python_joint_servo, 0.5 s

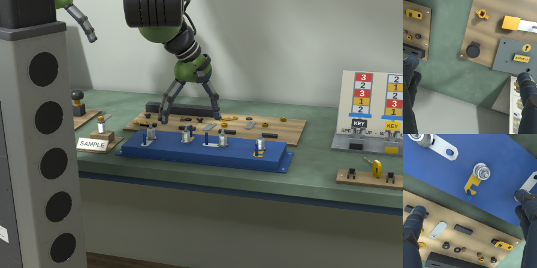R joints -41 -21 100 -36 -70 -99, 299 -98 72, -7 4 -100, -86 51 8, 122, tips 0 -70 147, 12 68 148, -12 70 148. L joints 14 -30 130 -31 -110 -77, 243 297 216, 8 -12 -99, -57 81 -15, 126, tips 0 75 145, 12 -74 147, -12 -74 147. Torso joints 833. Base. Camera -737 -1037 552, 70 62 -35, 65 -76 -1
right.servo_j([-0.715, -0.367, 1.743, -0.627, -1.227, -1.720])
right.gripper.move(0.122)
right.move_thumb(0.000, -0.070, 0.147)
right.move_index(0.012, 0.068, 0.148)
right.move_middle(-0.012, 0.070, 0.148)
left.servo_j([0.240, -0.521, 2.270, -0.546, -1.915, -1.347])
left.gripper.move(0.126)
left.move_thumb(0.000, 0.075, 0.145)
left.move_index(0.012, -0.074, 0.147)
left.move_middle(-0.012, -0.074, 0.147)
torso.move(0.833)
base.move(0.000, 0.000, 0.000)

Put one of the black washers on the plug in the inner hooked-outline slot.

right.servo_j([-0.711, -0.324, 1.722, -0.631, -1.240, -1.734])
right.gripper.move(0.108)
right.move_thumb(0.000, -0.063, 0.146)
right.move_index(0.012, 0.062, 0.147)
right.move_middle(-0.012, 0.061, 0.147)
